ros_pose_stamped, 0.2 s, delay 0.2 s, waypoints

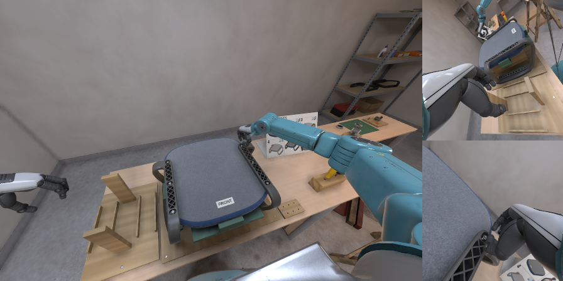R 597 -358 269, 2 2 -100, 100 9 2, 5, tips 17 33 106, 18 62 108, 7 43 74. L 424 371 386, 0 0 -100, -39 92 0, 50, tips 15 -14 124, 21 -79 125, 4 -79 125. Base. Head -17 41. Camera 103 -25 787, 72 -22 -66, -30 -95 0
right_pose: {position: {x: 0.5966, y: -0.3579, z: 0.2688}, orientation: {x: -0.674, y: -0.739, z: -0.016, w: 0.000}}
right_gripper: {position: 0.0049}
right_thumb: {thumb_x: 0.0175, thumb_y: 0.0326, thumb_z: 0.1064}
right_index: {index_x: 0.0178, index_y: 0.0618, index_z: 0.1083}
right_middle: {middle_x: 0.0067, middle_y: 0.0432, middle_z: 0.0740}
left_pose: {position: {x: 0.4245, y: 0.3715, z: 0.3855}, orientation: {x: -0.201, y: 0.980, z: -0.001, w: 0.000}}
left_gripper: {position: 0.0498}
left_thumb: {thumb_x: 0.0150, thumb_y: -0.0144, thumb_z: 0.1239}
left_index: {index_x: 0.0208, index_y: -0.0790, index_z: 0.1251}
left_middle: {middle_x: 0.0038, middle_y: -0.0794, middle_z: 0.1251}
base: {forward: 0.0000, left: 0.0000, turn_left: 0.000}
head: {pan: -0.302, tilt: 0.721}

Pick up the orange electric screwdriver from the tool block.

right_pose: {position: {x: 0.5646, y: -0.3588, z: 0.3098}, orientation: {x: -0.602, y: -0.798, z: -0.015, w: -0.001}}
right_thumb: {thumb_x: 0.0175, thumb_y: 0.0335, thumb_z: 0.1064}
right_index: {index_x: 0.0177, index_y: 0.0617, index_z: 0.1082}
right_middle: {middle_x: 0.0066, middle_y: 0.0425, middle_z: 0.0732}
left_pose: {position: {x: 0.4246, y: 0.3714, z: 0.3857}, orientation: {x: -0.201, y: 0.980, z: -0.001, w: 0.000}}
left_gripper: {position: 0.0500}
left_thumb: {thumb_x: 0.0148, thumb_y: -0.0145, thumb_z: 0.1239}
left_index: {index_x: 0.0208, index_y: -0.0784, index_z: 0.1251}
left_middle: {middle_x: 0.0039, middle_y: -0.0786, middle_z: 0.1250}
base: {forward: 0.0001, left: -0.0003, turn_left: 0.000}
head: {pan: -0.318, tilt: 0.707}
